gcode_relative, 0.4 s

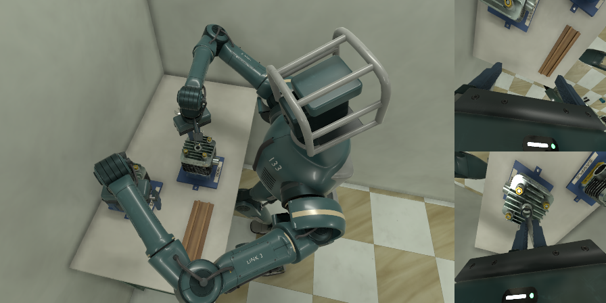R 362 -135 248, 5 -12 -99, 88 47 -1, 12. L 510 132 277, 1 0 -100, -100 1 -1, 110. Base. Camera 271 432 1016, -3 -54 -84, -100 3 1

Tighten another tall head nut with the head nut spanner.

T1 G91 G1 X30.1 Y14.6 Z-2.7 A-1.2 B-0.9 C29.3 S0.0
